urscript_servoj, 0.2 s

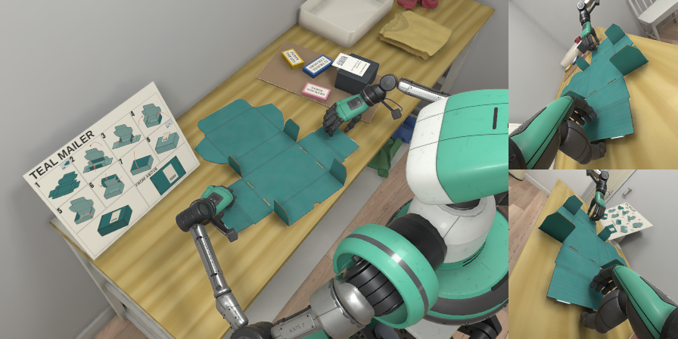R joints 28 60 -27 98 98 -58 -62, 499 -256 23, 17 11 -98, 33 93 16, 48, tips 16 16 125, 21 78 125, 4 78 125, -12 79 122, -28 81 109. L joints 28 47 -18 97 85 -68 -61, 512 227 25, 17 -10 -98, -28 95 -15, 47, tips 15 -16 124, 21 -78 126, 4 -78 126, -12 -79 122, -27 -81 109. Torso joints 231. Base. Camera -33 614 1149, 43 -40 -81, -67 -74 1
servoj([0.4911, 1.0550, -0.4681, 1.7172, 1.7027, -1.0088, -1.0899]) # right
rq_move(129) # right
set_thumb([0.016, 0.016, 0.125]) # right
set_index([0.021, 0.078, 0.125]) # right
set_middle([0.004, 0.078, 0.125]) # right
set_ring([-0.012, 0.079, 0.122]) # right
set_little([-0.028, 0.081, 0.109]) # right
servoj([0.4800, 0.8237, -0.3215, 1.6938, 1.4847, -1.1949, -1.0683]) # left
rq_move(129) # left
set_thumb([0.015, -0.016, 0.124]) # left
set_index([0.021, -0.078, 0.126]) # left
set_middle([0.004, -0.078, 0.126]) # left
set_ring([-0.012, -0.079, 0.122]) # left
set_little([-0.027, -0.081, 0.109]) # left
set_torso([0.231])
set_base([0.000, 0.000, 0.0000])

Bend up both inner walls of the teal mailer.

servoj([0.4905, 1.0549, -0.4682, 1.7179, 1.7025, -1.0073, -1.0892]) # right
rq_move(128) # right
set_thumb([0.016, 0.016, 0.124]) # right
set_middle([0.004, 0.079, 0.125]) # right
servoj([0.4790, 0.8234, -0.3205, 1.6921, 1.4857, -1.1935, -1.0708]) # left
rq_move(128) # left
set_index([0.021, -0.078, 0.125]) # left
set_middle([0.004, -0.079, 0.125]) # left
